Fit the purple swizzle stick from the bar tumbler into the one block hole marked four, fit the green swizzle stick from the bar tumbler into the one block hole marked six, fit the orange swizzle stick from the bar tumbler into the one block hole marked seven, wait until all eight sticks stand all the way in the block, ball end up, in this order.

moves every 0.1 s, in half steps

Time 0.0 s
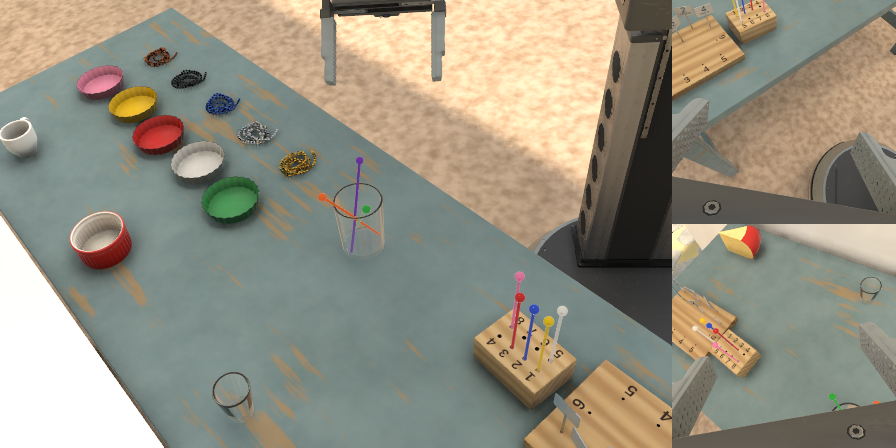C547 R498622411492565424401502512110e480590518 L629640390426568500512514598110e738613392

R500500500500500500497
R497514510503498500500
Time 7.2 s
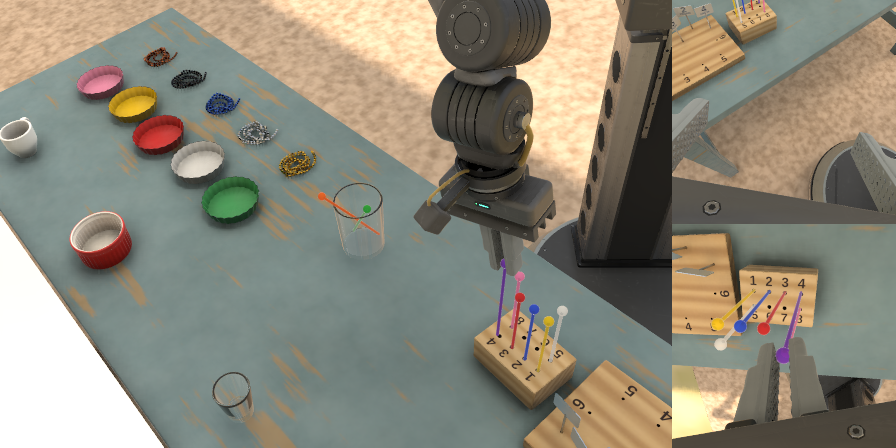C547 R529663374515598491424517563010e504566436 L629640390426568500512514598110e738613392

hold
R502504501502500497500
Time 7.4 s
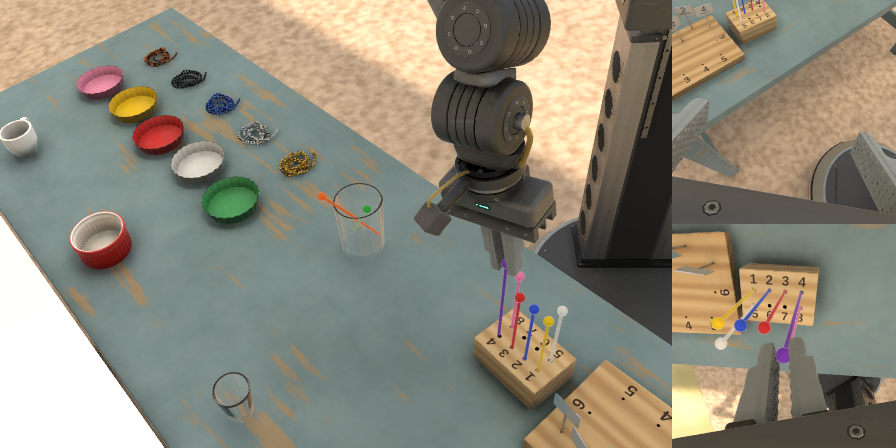C547 R529663373516598492424517563010e504566435 L629640390426568500512514598110e738613392

R502504501
R500506500
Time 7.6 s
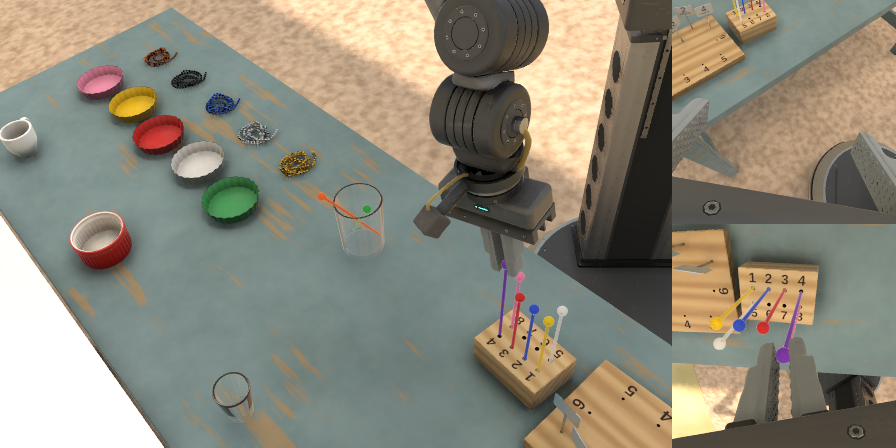C547 R529664374517598493424518563010e504567435 L629640390426568500512514598110e738613392

R500508500
R500512500
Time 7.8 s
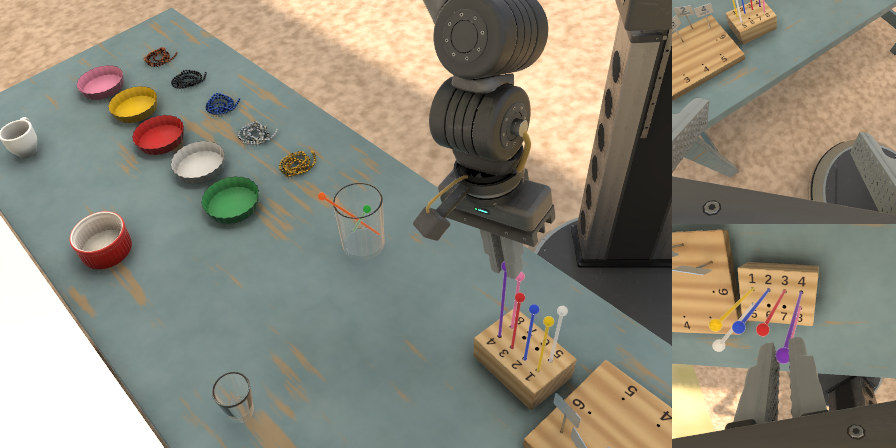C547 R529665374517598493424518563010e504567435 L629640390426568500512514598110e738613392

R500512500
hold
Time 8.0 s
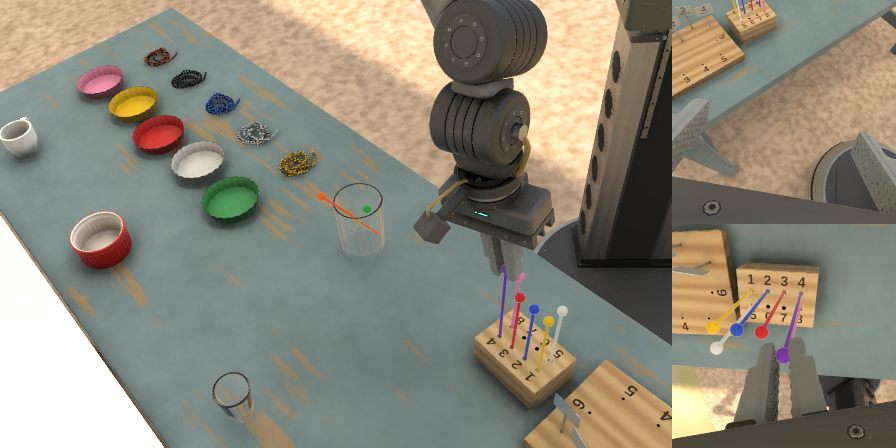C547 R529666373517598493424518563010e504568434 L629640390426568500512514598110e738613392

R500502500
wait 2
R500508500
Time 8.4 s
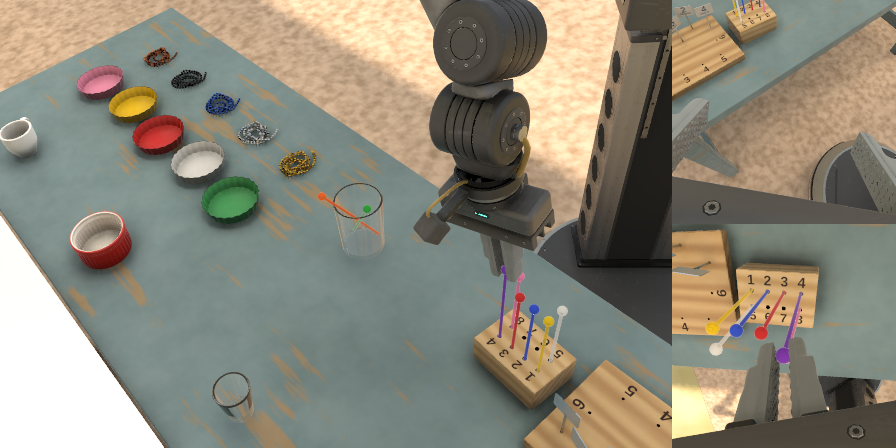C547 R529666374517598493424518563010e504568434 L629640390426568500512514598110e738613392

R499518502
R499526502
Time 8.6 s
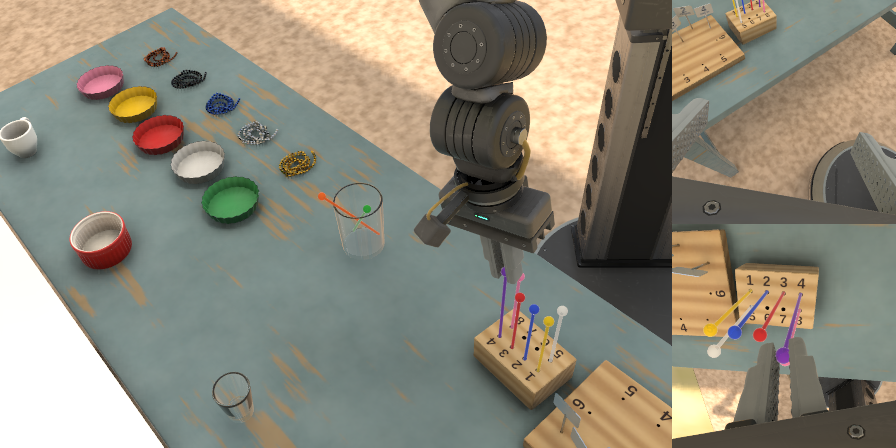C547 R529668374517598493424518563010e504569434 L629640390426568500512514598110e738613392

R499528502498500499500
R499524502
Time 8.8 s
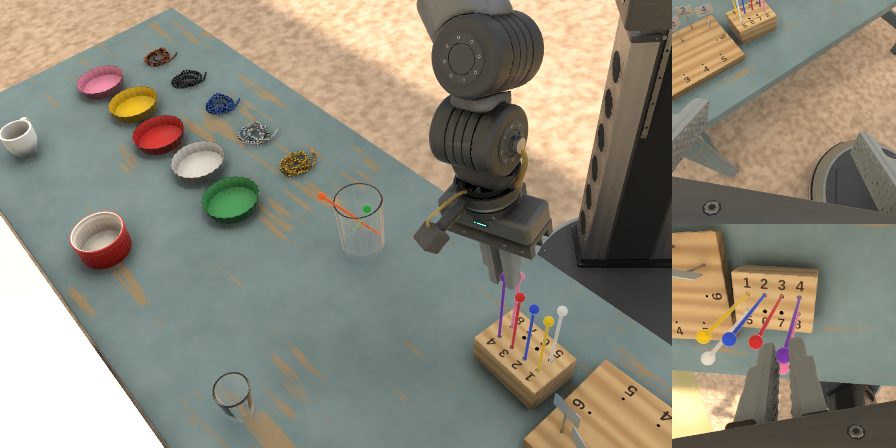C547 R529670374517598493424518563010e504570433 L629640390426568500512514598110e738613392

R499518502
R500510500
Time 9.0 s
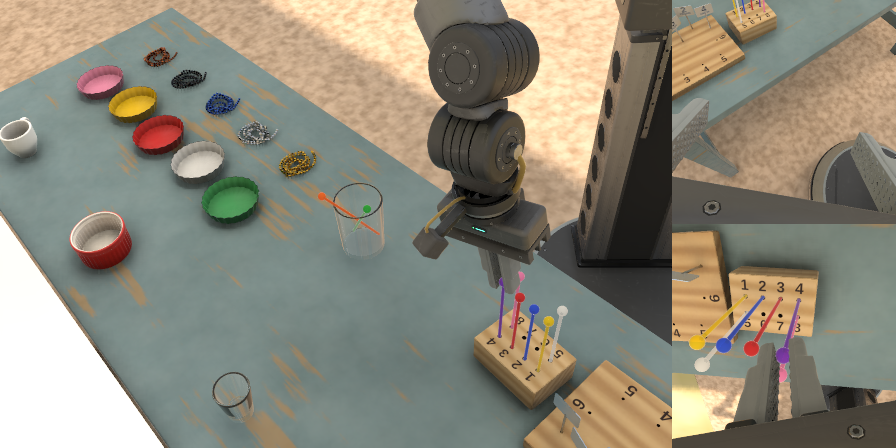C547 R529672374517598492424518563010e503571433 L629640390426568500512514598110e738613392

R500506500500500500515
R500502500500500500506
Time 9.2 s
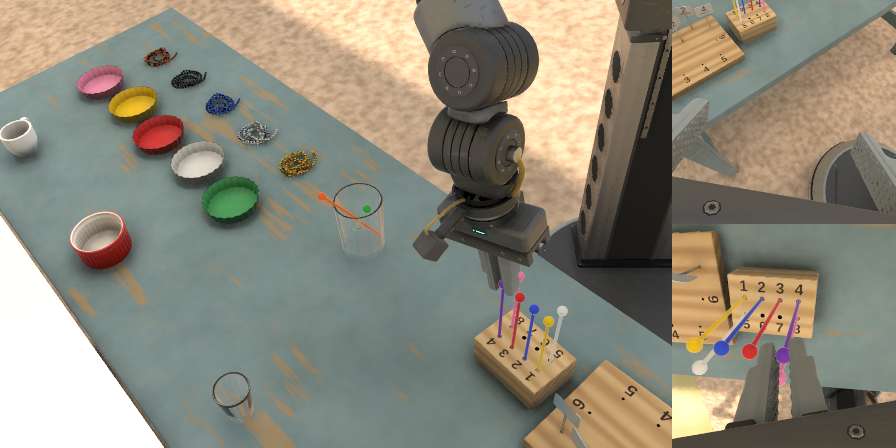C547 R529673374517598492424518563010e503572433 L629640390426568500512514598110e738613392

hold
hold
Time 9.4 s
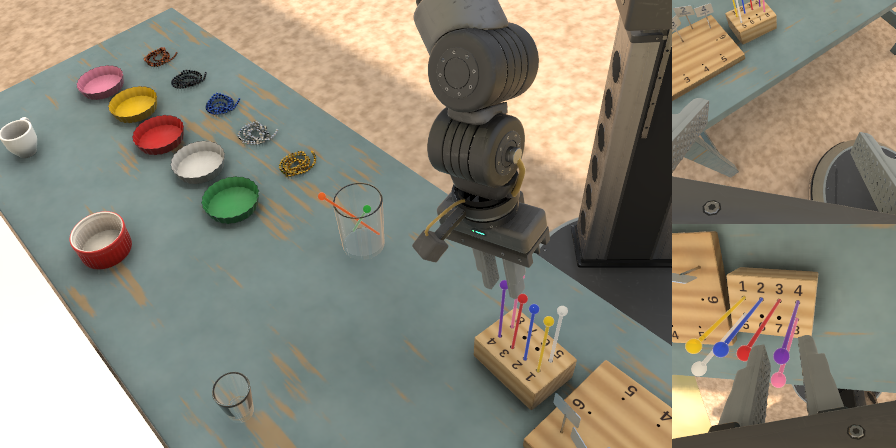C547 R529673374517598492424518563022e503572433 L629640390426568500512514598110e738613392

hold
hold
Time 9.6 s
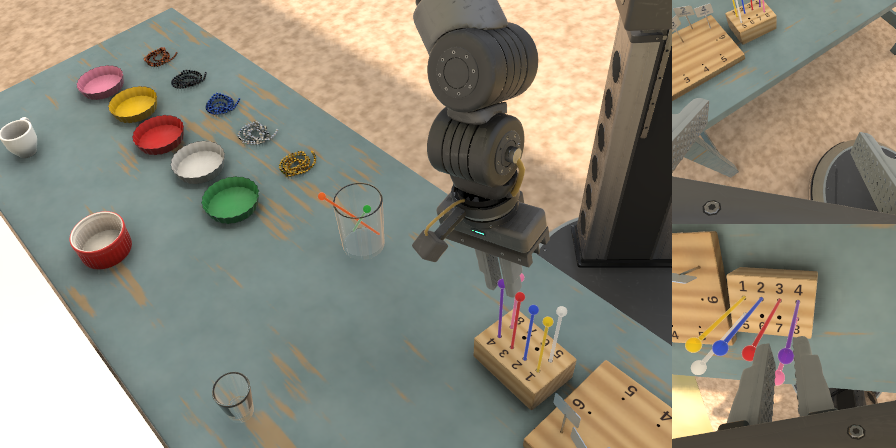C547 R529673374517598492424518563016e503572433 L629640390426568500512514598110e738613392

hold
hold
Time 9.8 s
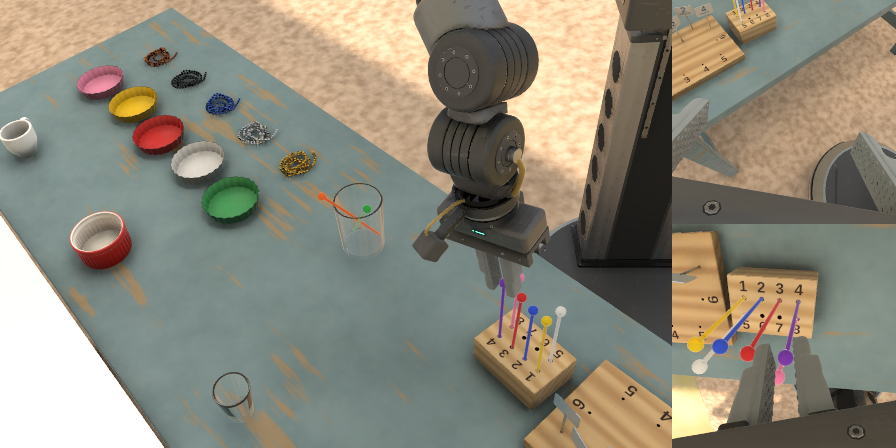C547 R529673374517598492424518563016e503572433 L629640390426568500512514598110e738613392

hold
hold
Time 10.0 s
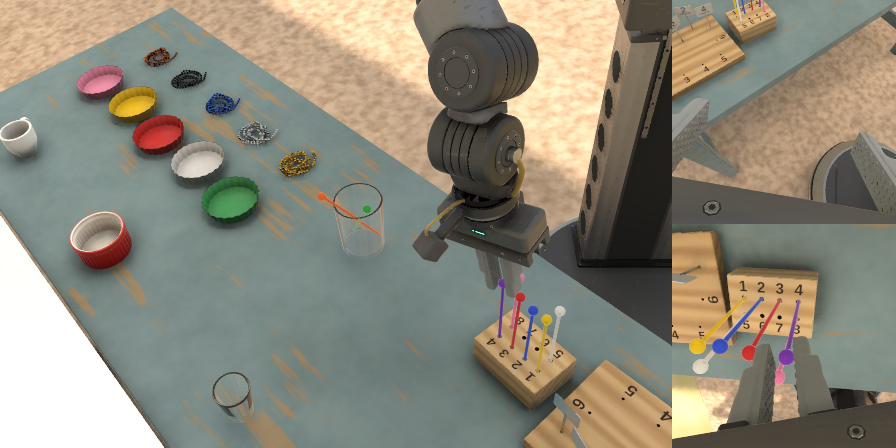C547 R529673374517598492424518563016e503572433 L629640390426568500512514598110e738613392

hold
hold
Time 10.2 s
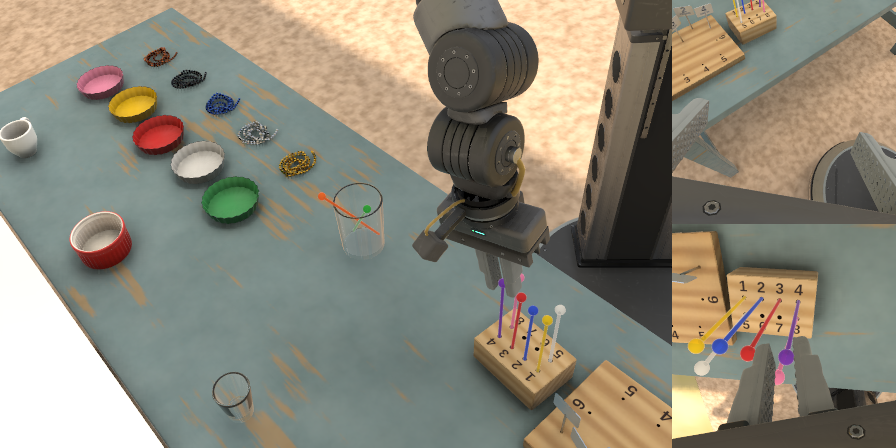C547 R529673374517598492424518563016e503572433 L629640390426568500512514598110e738613392

hold
hold
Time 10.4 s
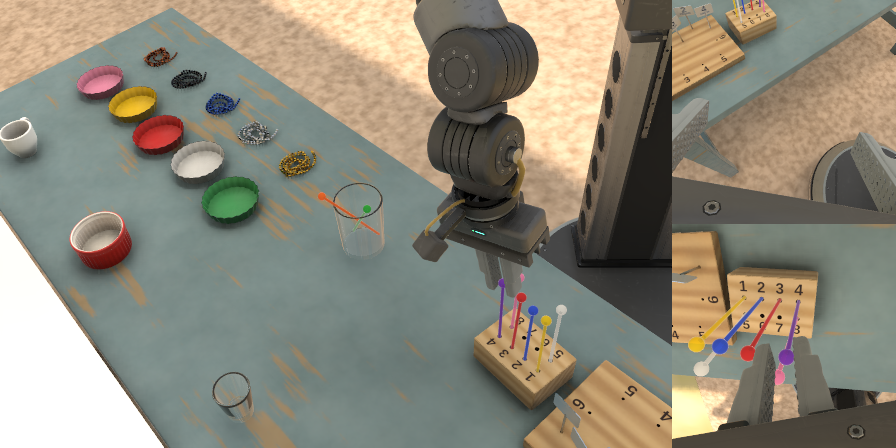C547 R529673374517598492424518563016e503572433 L629640390426568500512514598110e738613392

R499488502
R493474505
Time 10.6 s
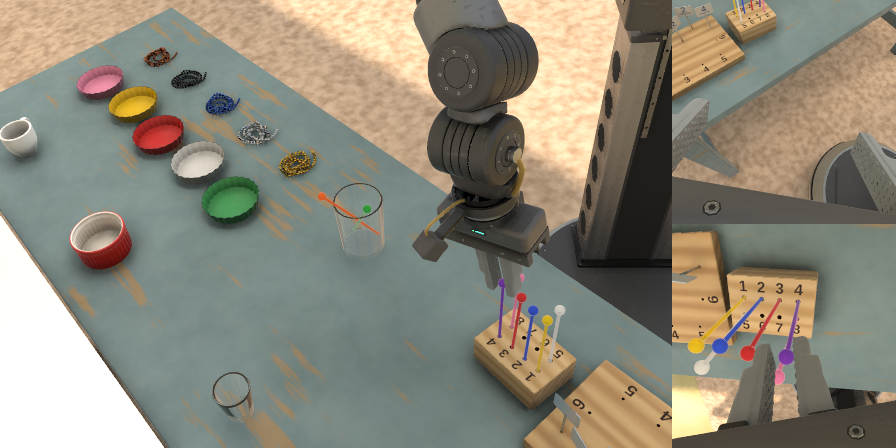C547 R529673374517598492424518563016e503572433 L629640390426568500512514598110e738613392

R481452518499500504500e488476531
R467440535499502512510
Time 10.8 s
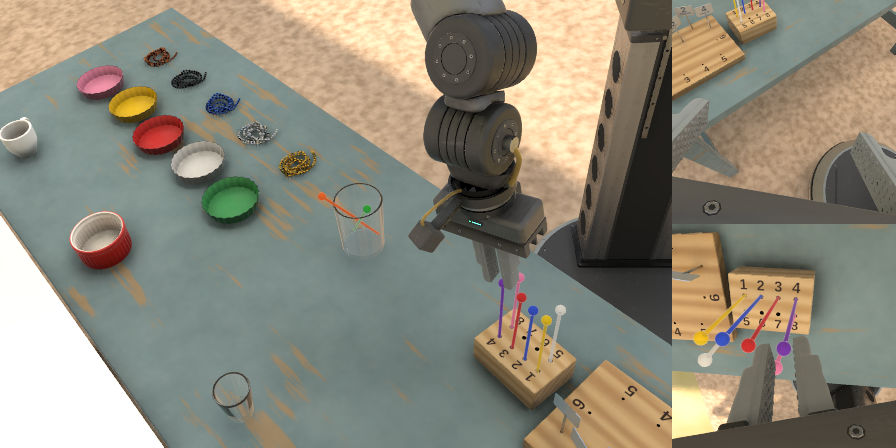C547 R527669375517598492424518563016e502569436 L629640390426568500512513598110e738613392

R448446561497502520500
R433464582495502529520
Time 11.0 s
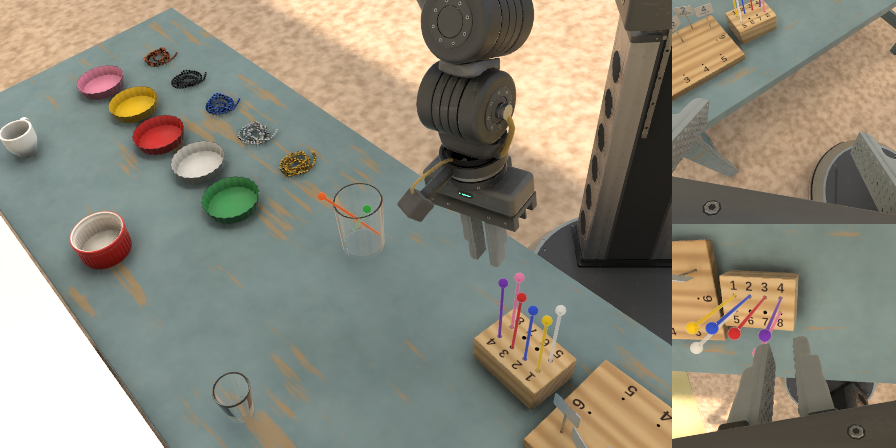C547 R523663380510599491424514563020e500565442 L629640390426568500512513598110e738613392

R425484596495502532500
R422498599495504532506
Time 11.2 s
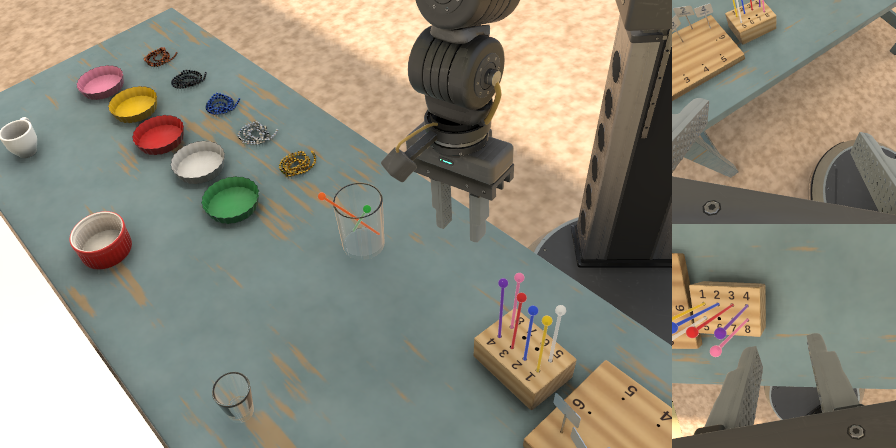C547 R515661389500599488423507563036e497562450 L629640390426568500512514598110e738613392

R421510598495504532500
R419518597494502533500
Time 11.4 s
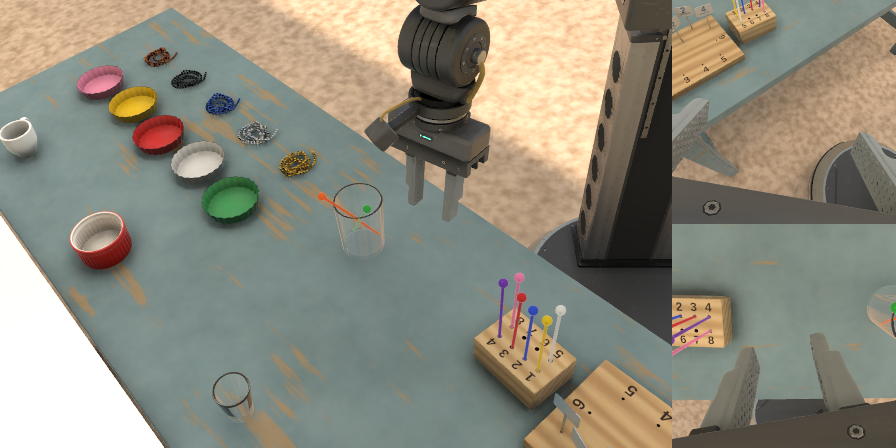C547 R508661399489599487424500565040e494562457 L629640390426568500512514598110e738613392

R418530591494502533500
R422540581495502532500
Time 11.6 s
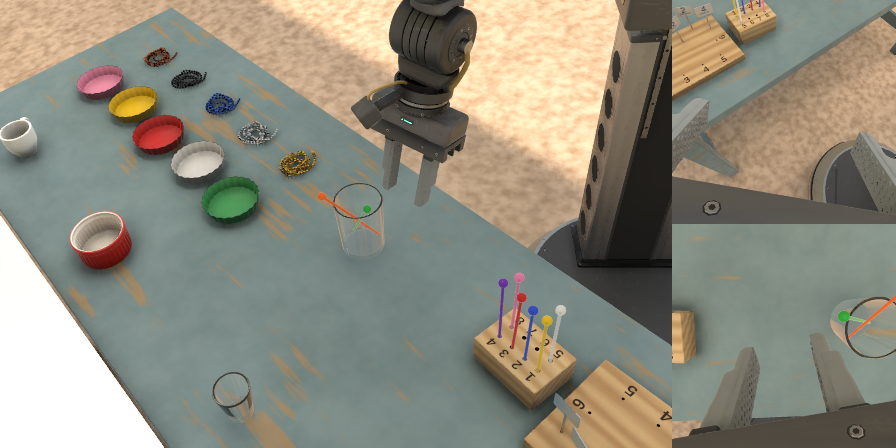C547 R500664408478596484424493565040e490563464 L629640390426568500512514598110e738613392

R438546556497502523500
R458544528499502514500
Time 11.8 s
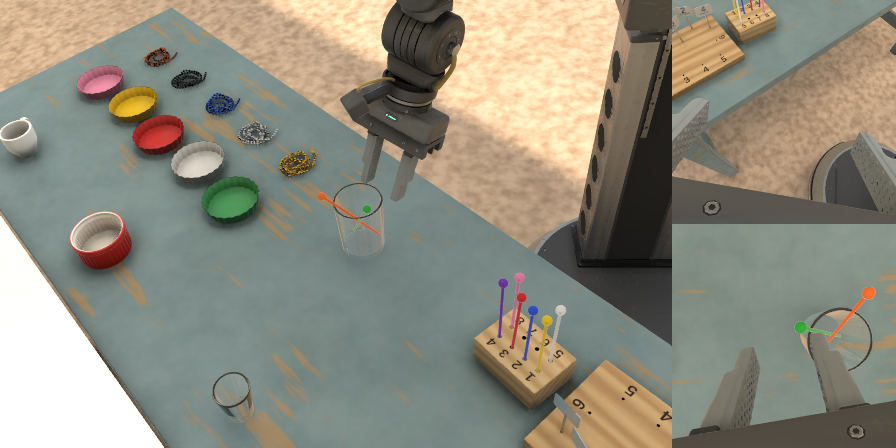C547 R493668415470594483425488565040e487567467 L629640391426568500512514598110e738613392

R479528511
R493510502
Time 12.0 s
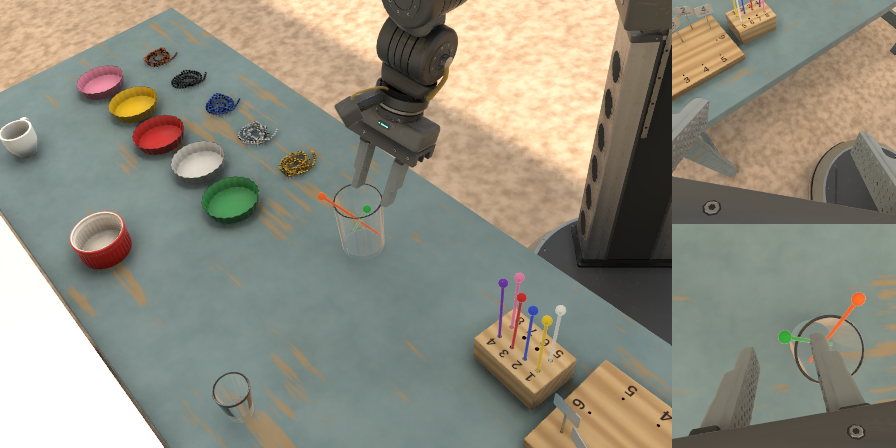C547 R491672416468593483426486566040e486569466 L629640390426568500512514598110e738613392

hold
hold
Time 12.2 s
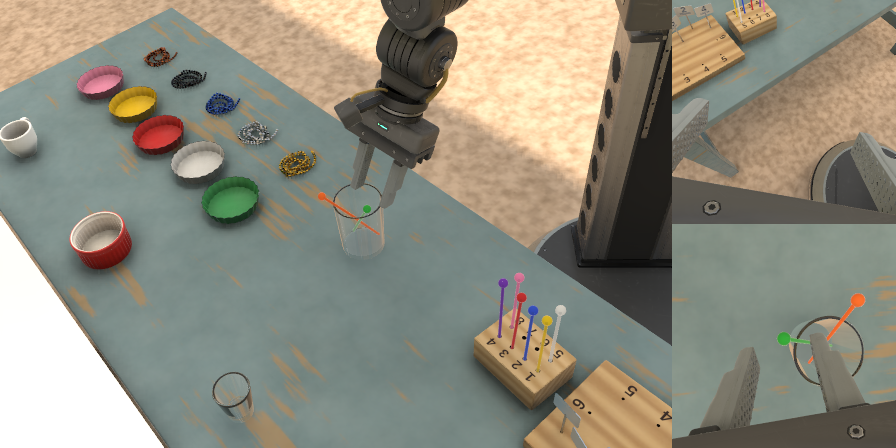C547 R491672416467593484426486566040e486569466 L629640390426568500512514598110e738613392

hold
R496512499500500500493
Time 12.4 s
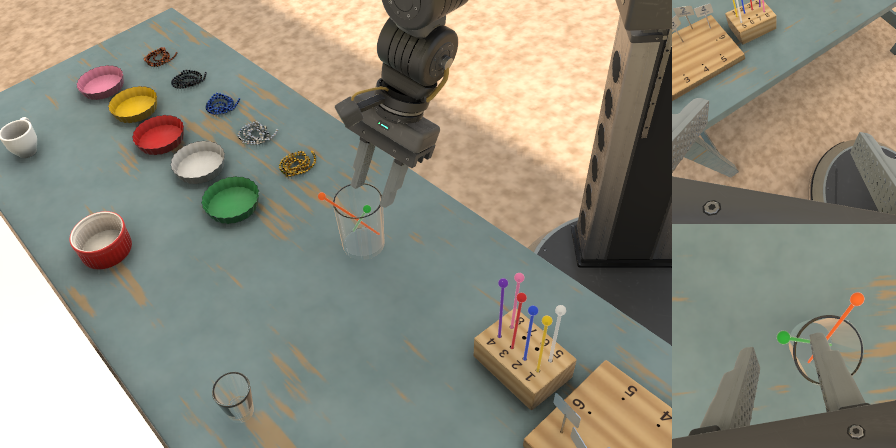C547 R491672416467593483426486566040e486569466 L629640390426568500512514598110e738613392

R492524497500500500488
R491530495
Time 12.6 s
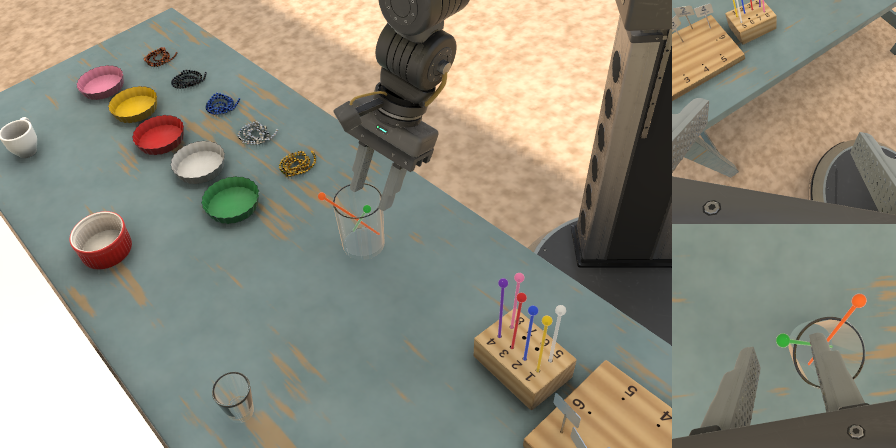C547 R490674416467593484426486566033e485571466 L629640390426568500512514598110e738613392

R491528495
R492522497
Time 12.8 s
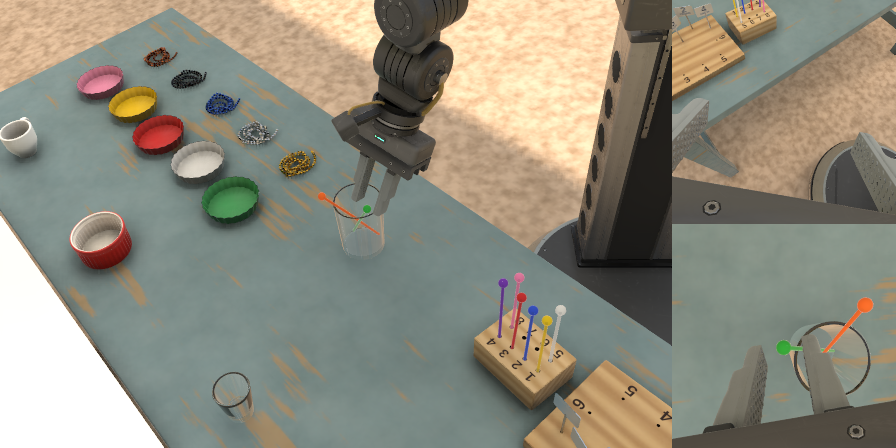C547 R489677415467593484426486566028e485573465 L629640390426568500512514598110e738613392

R496514499
R498506499
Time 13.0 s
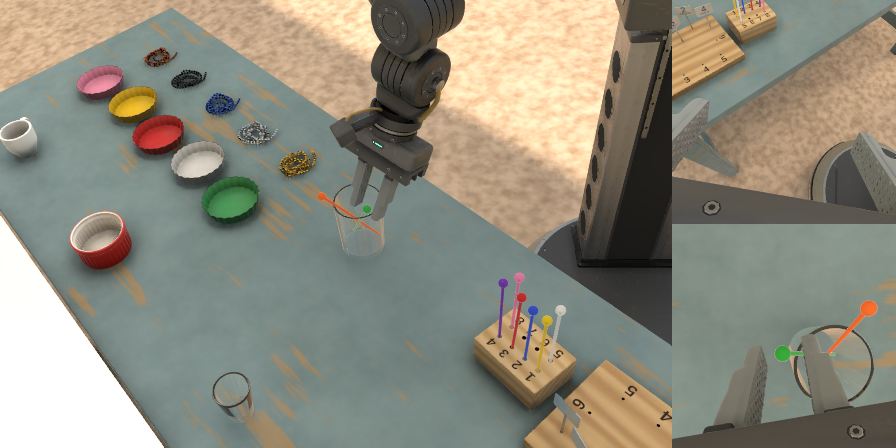C547 R488678415467593484426486566028e484574464 L629640390426568500512514598110e738613392

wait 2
R500500500500500500472
hold
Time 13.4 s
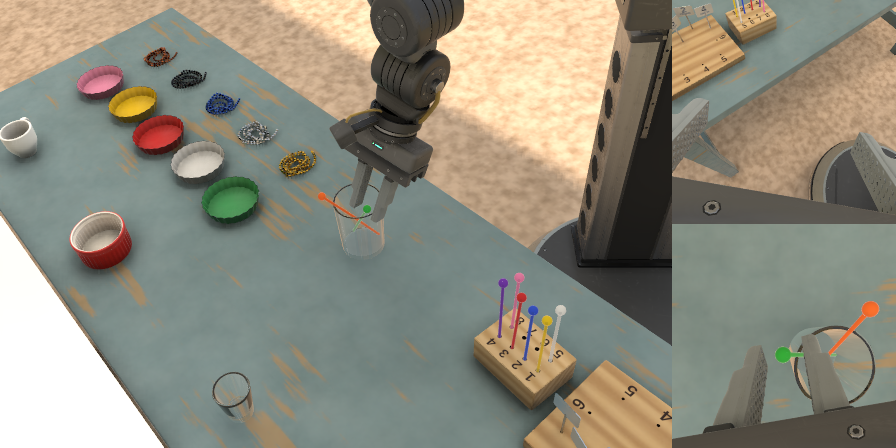C547 R488679415467593484426486566028e484574464 L629640390426568500512514598110e738613392

hold
hold
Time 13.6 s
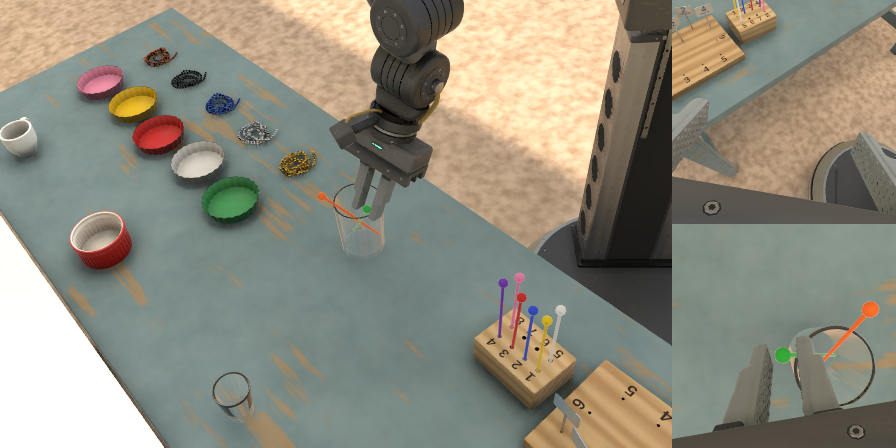C547 R488679415467593484426486566013e484574464 L629640390426568500512514598110e738613392

hold
hold
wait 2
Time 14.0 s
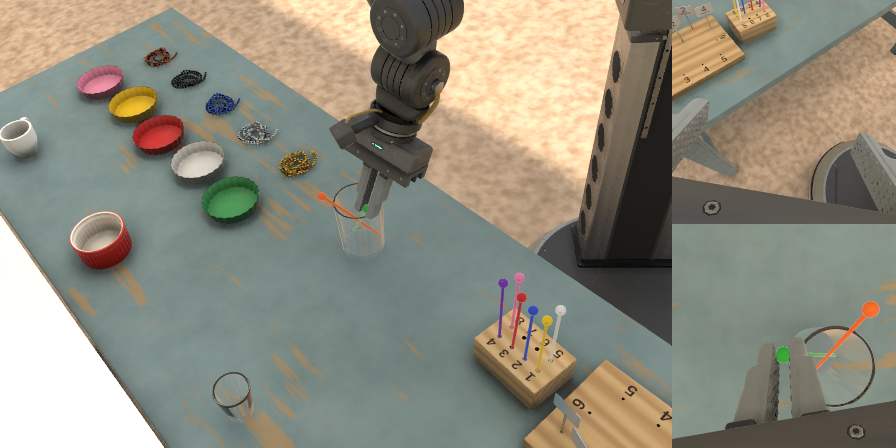C547 R488679415467593484426486566010e484574464 L629640390426568500512514598110e738613392

R503486492
R508470483
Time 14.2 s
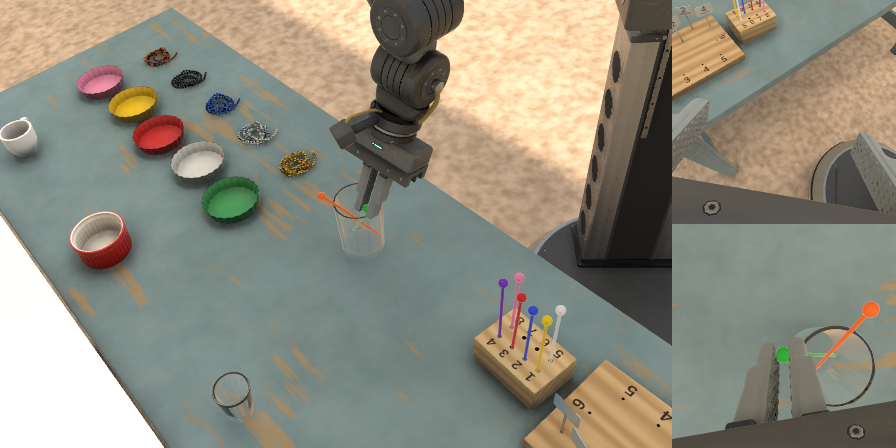C547 R488678414467593484426486566010e485574464 L629640390426568500512514598110e738613392

R512450471
R517436465
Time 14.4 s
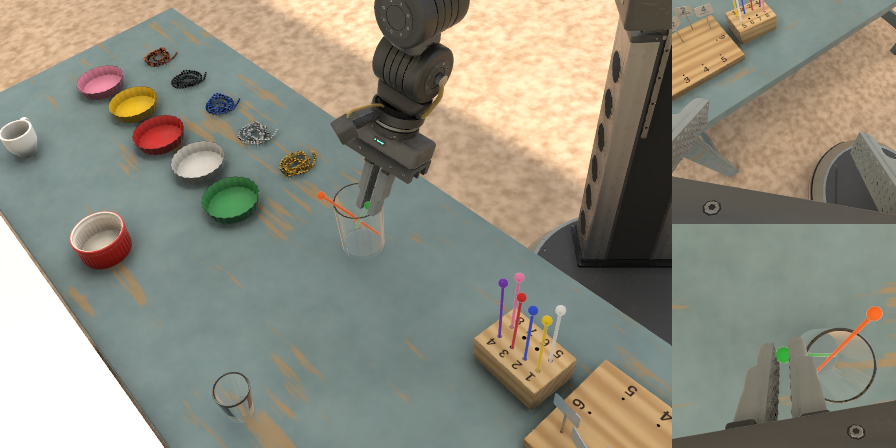C547 R489674412467593483426486566010e487570463 L629640390426568500512514598110e738613392

R518424458
R523418454
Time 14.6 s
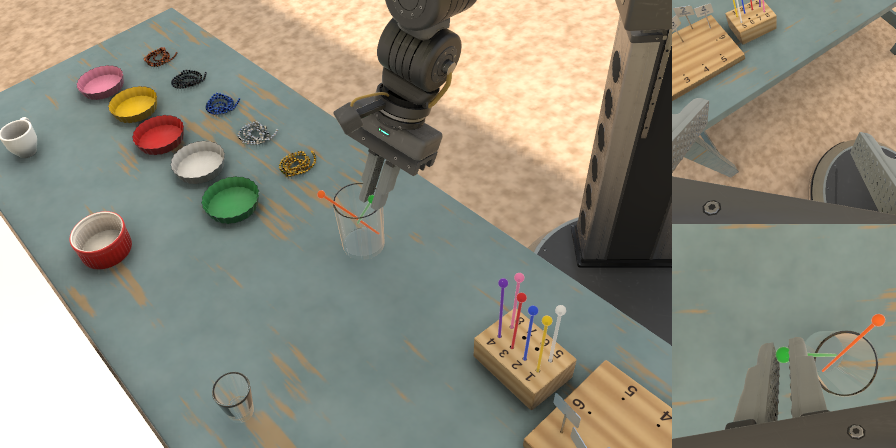C547 R491666408467593483426486566010e490565461 L629640390426568500512514598110e738613392

R537422453496500499500
R558430452490500497500e535458484
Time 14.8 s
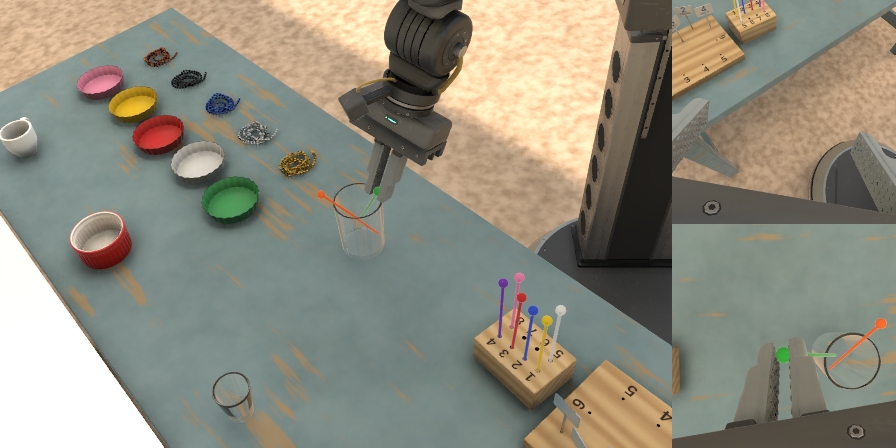C547 R494658403467593483426486566010e494559460 L629640390426568500512514598110e738613392

R583454456482500494500
R603474456474500487500
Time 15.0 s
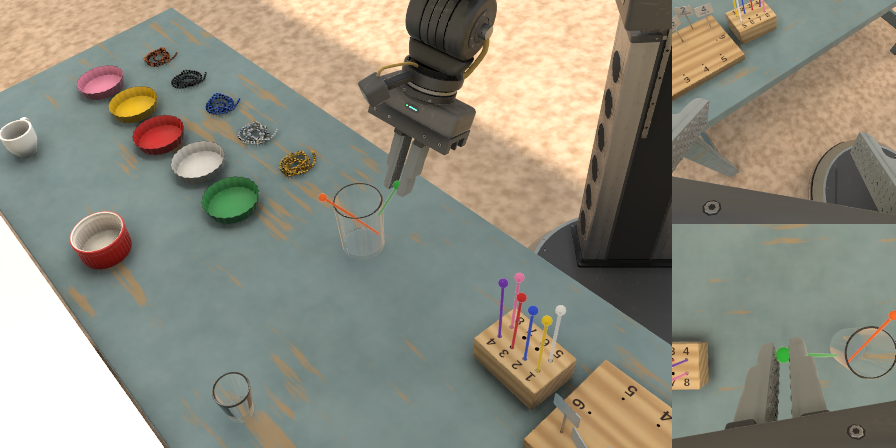C547 R502653398469592478426491567010e497556458 L629640390426568500512514598110e738613392

R610492457470500487500
R611502452468500485500e520504458
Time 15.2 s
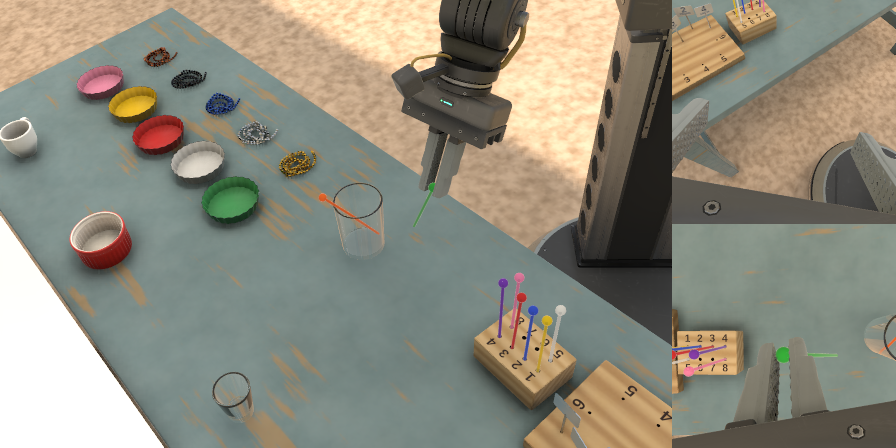C547 R512652394473591469426501567010e500554455 L629640390426568500512514598110e738613392

R609512445467498487500e519518444
R602518438467498487500e516534431
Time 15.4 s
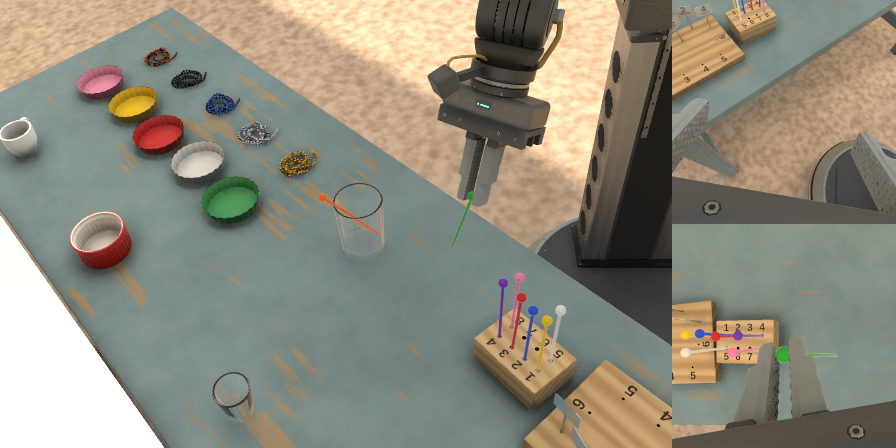C547 R523653389476588459426512567010e502556450 L629640390426568500512514598110e738613392

R590526428467500487500e515548423
R574532421468500485500e518552425
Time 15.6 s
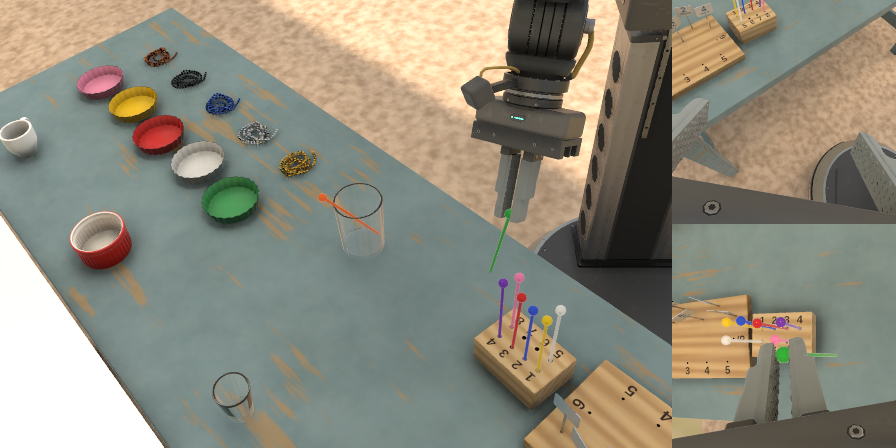C547 R533655382480584449427522565010e504560442 L629640390426568500512514598110e738613392

R549536424473500489500
R527534433479500491500
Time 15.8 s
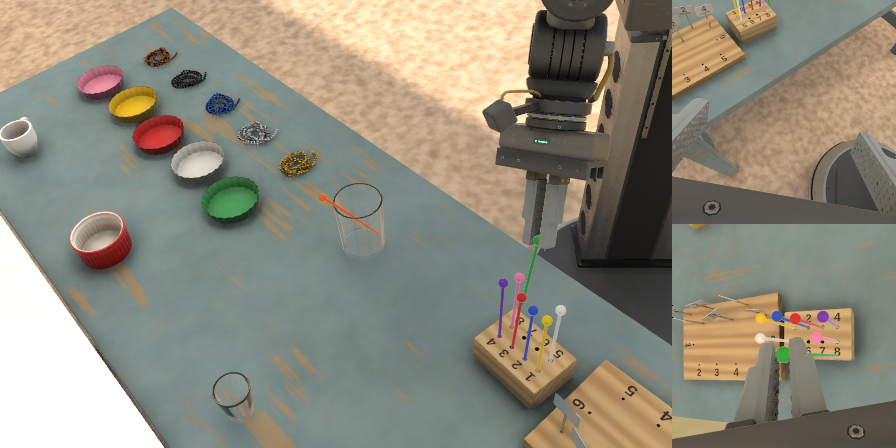C547 R539658374483580442428531562010e506564435 L629640390426568500512514598110e738613392

R509524453
R501516470
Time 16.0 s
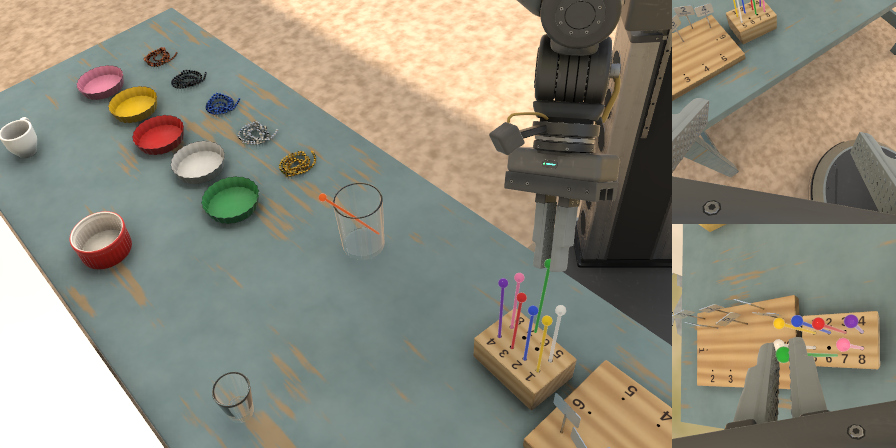C547 R540661369485577438429535561010e507568432 L629640390426568500512514598110e738613392

R498506486497498500500
hold
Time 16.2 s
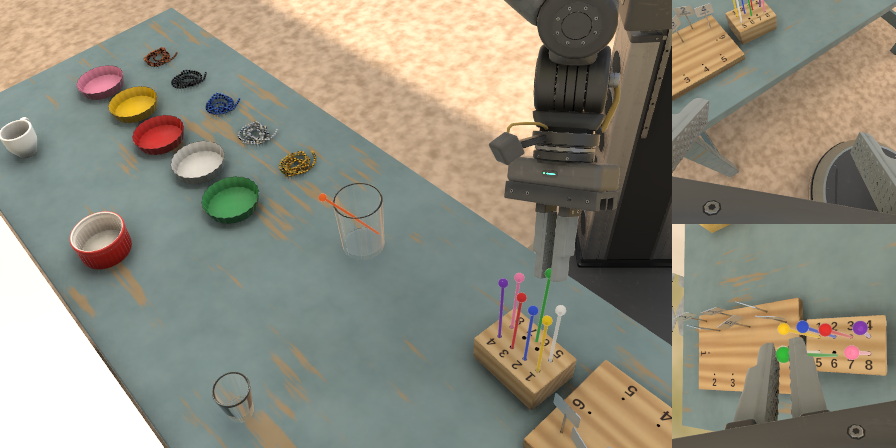C547 R540662367485577438429535561010e507569431 L629640390426568500512514598110e738613392

hold
R497500500
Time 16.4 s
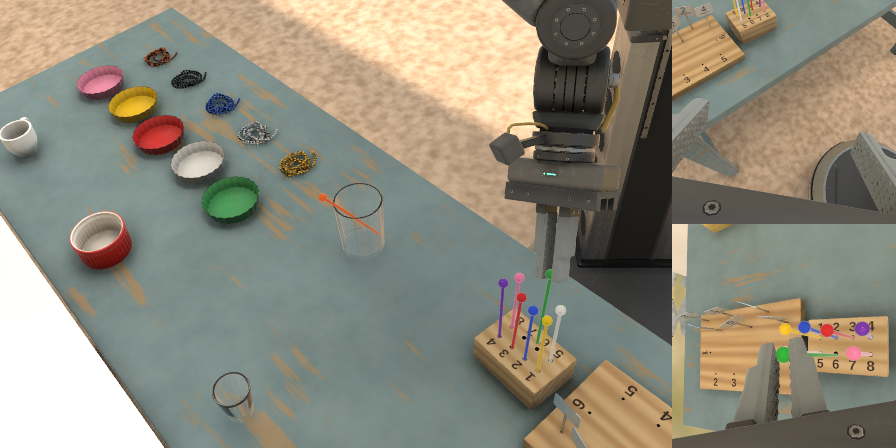C547 R540662367486576437428536560010e506569431 L629640390426568500512514598110e738613392

hold
hold
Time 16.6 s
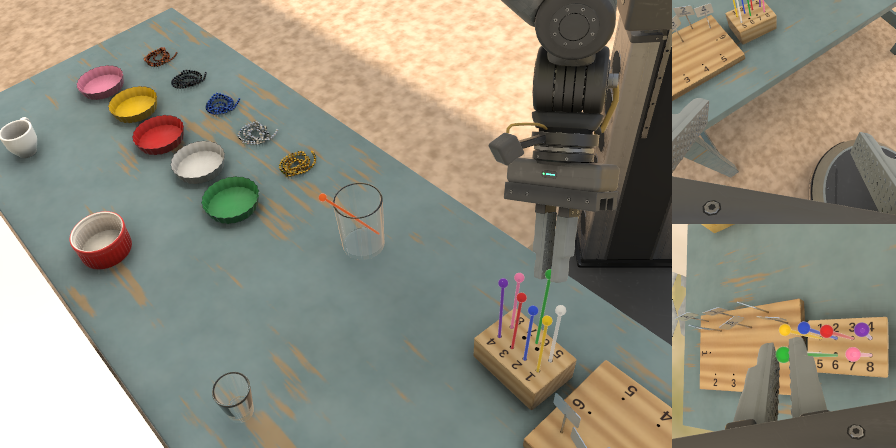C547 R540662367486576437428536560010e506569431 L629640390426568500512514598110e738613392

R500502500498500499500
R500504497
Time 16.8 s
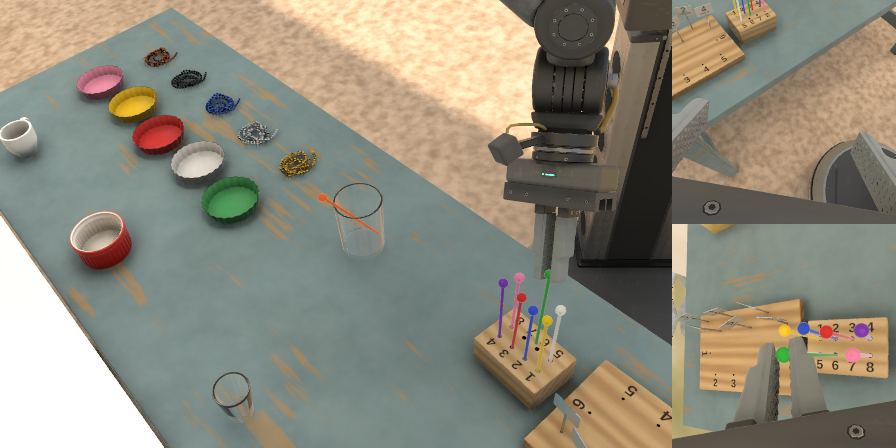C547 R540662367486576437428536560010e506569431 L629640390426568500512514598110e738613392

R500506497497500500500
R500506500497500500500
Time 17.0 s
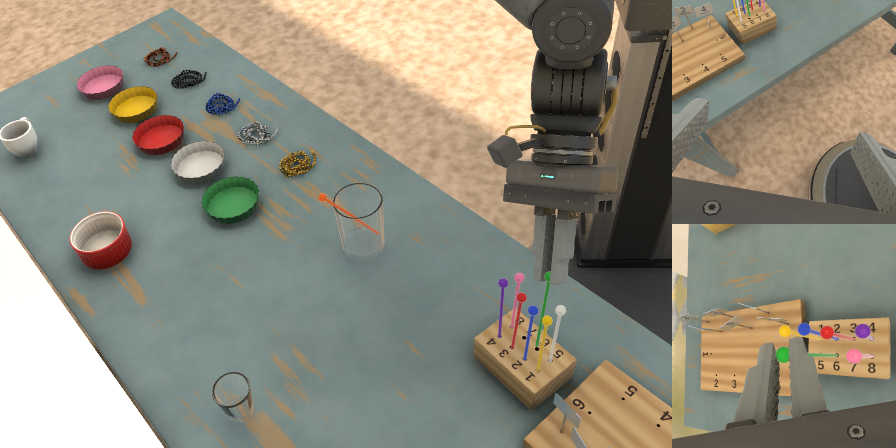C547 R540663367486576436429537560010e506570431 L629640390426568500512514598110e738613392

R502508501
R502508501
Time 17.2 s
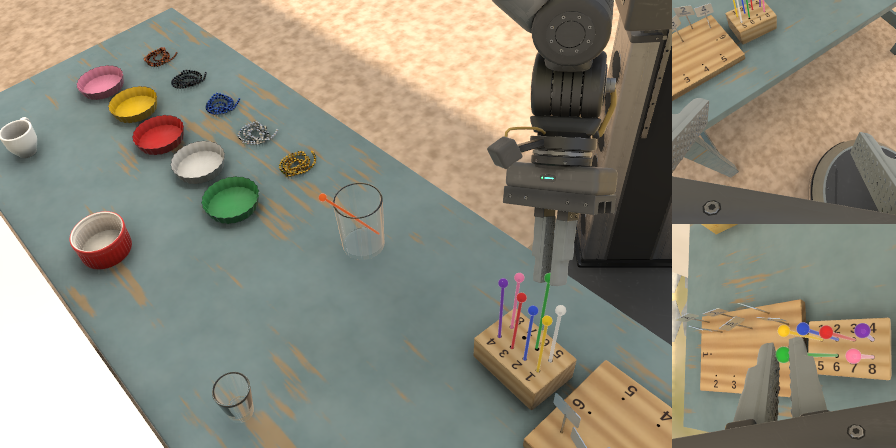C547 R540664367486575436428537559010e506571431 L629640390426568500512514598110e738613392

R500510500
R500510500
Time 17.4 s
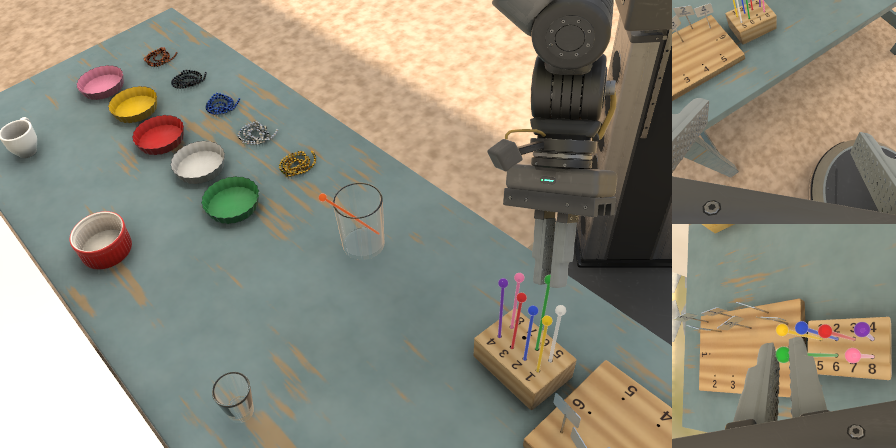C547 R540664367486575436428537559010e506571430 L629640390426568500512514598110e738613392

R500508500
hold
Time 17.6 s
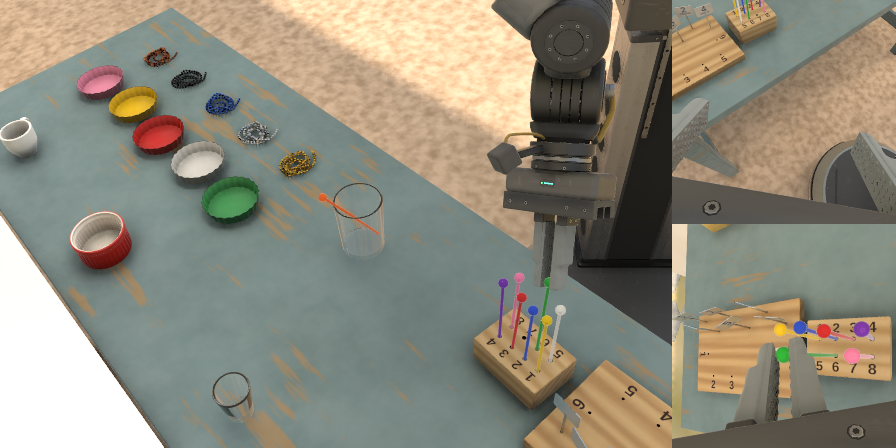C547 R540665367486575436429537559010e506572430 L629640390426568500512514598110e738613392

hold
hold
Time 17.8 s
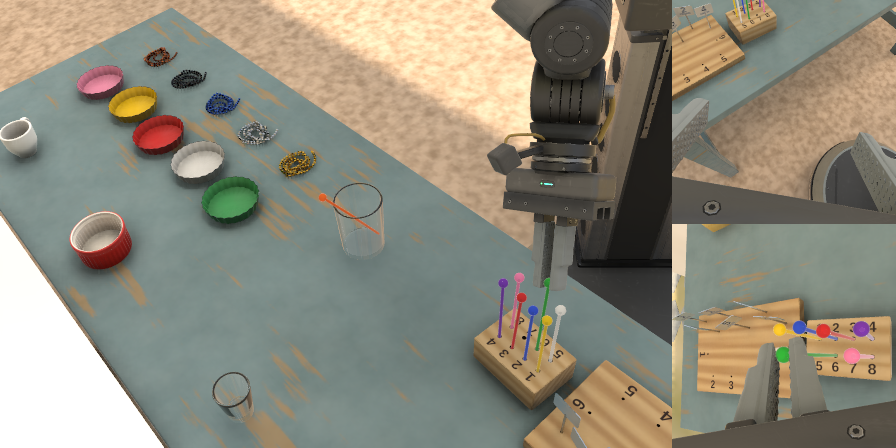C547 R540666367486575436429537559010e506572430 L629640390426568500512514598110e738613392

R499508502
R499518502498500499500
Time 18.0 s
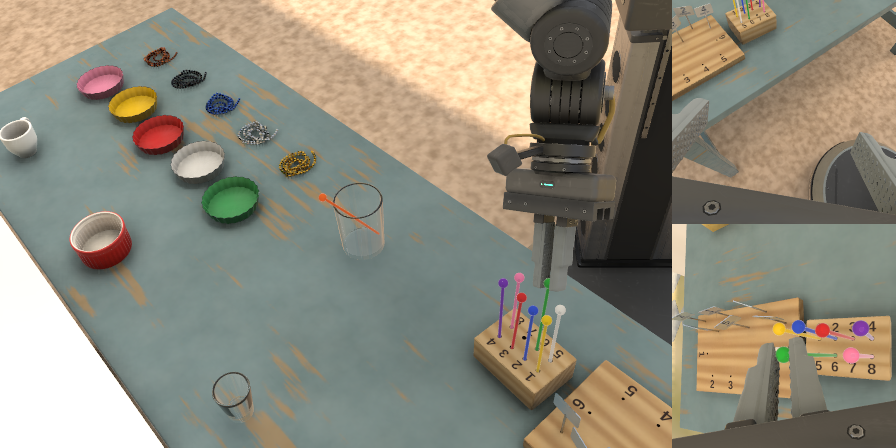C547 R540666367486575436429537559010e506572430 L629640390426568500512514598110e738613392

R499526502
R499528502
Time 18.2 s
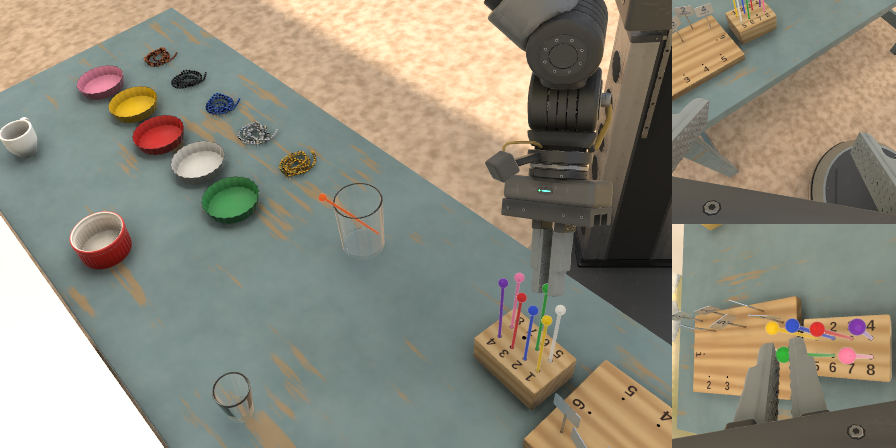C547 R540669367486575435429538559010e505574429 L629640390426568500512514598110e738613392

R499524502498500499500
R499518502
